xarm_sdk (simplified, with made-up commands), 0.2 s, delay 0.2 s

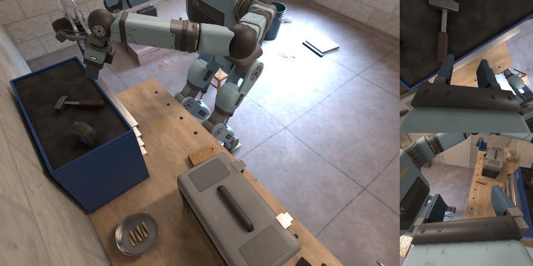R 448 -36 559, -18 92 -35, 95 26 19, 94. L 774 222 417, 34 -28 -90, -65 -76 -1, 49. Camera 902 957 924, -37 -48 -79, -79 61 0
right.set_servo_cartesian([447.5, -35.6, 559.4, 151.7, -66.3, 131.5])
right.set_gripper_position(850)
left.set_servo_cartesian([773.9, 222.4, 417.2, -179.7, -25.9, -40.5])
left.set_gripper_position(444)

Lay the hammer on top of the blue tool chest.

right.set_servo_cartesian([447.7, -35.7, 559.4, 151.8, -66.3, 131.4])
left.set_servo_cartesian([740.9, 225.3, 430.1, -179.9, -25.8, -40.5])
